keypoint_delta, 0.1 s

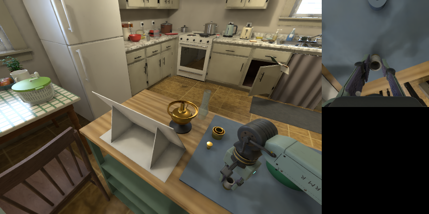R 254 515 256, 0 100 0, 52 0 -85, 29. Base. Head 29 35. Camera 1365, 0 58 81, 100 0 0

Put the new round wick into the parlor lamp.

R499493500504501496498501506 B500500500
